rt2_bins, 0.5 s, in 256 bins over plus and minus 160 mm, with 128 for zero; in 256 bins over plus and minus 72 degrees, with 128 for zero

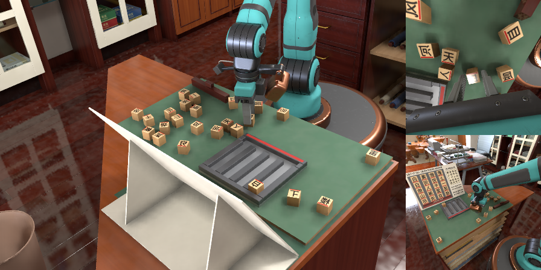R 458 257 749, 0 0 -100, -74 -67 0, 36. Camera 1037 1113 1430, -36 -73 -58, -86 51 -9

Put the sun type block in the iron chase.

0 128 128 138 128 128 128 255
